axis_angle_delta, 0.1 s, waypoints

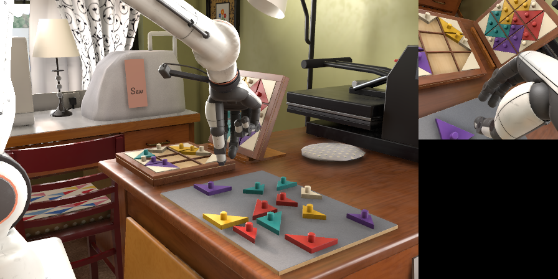R 565 204 89, 3 3 -100, 69 73 4, 29, tips 22 41 177, 34 91 178, 9 91 178, -14 57 94, -30 55 84. Camera 89 -664 371, 44 87 -24, 89 -45 0

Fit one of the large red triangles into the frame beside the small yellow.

position: -0.3 -11.4 -0.8; rotation: -0.20 0.36 0.91 2.2; gripper: 2.9; thumb: -0.1 0.0 0.0; middle: 0.0 0.0 0.0; ring: 0.0 0.0 0.0; little: 0.1 0.0 0.0
